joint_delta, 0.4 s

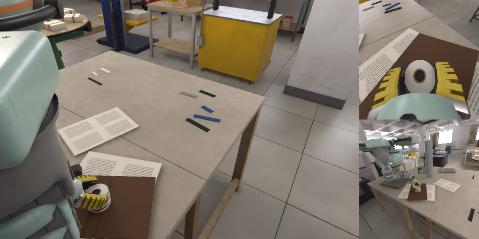R joints -113 -1 -28 27 -108 -27 -106, 253 276 76, 74 33 -59, 41 -91 0, 55. Torso joints 613. Camera 391 -196 666, 18 78 -59, 98 -20 2

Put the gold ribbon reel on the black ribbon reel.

R503499500499504502505532
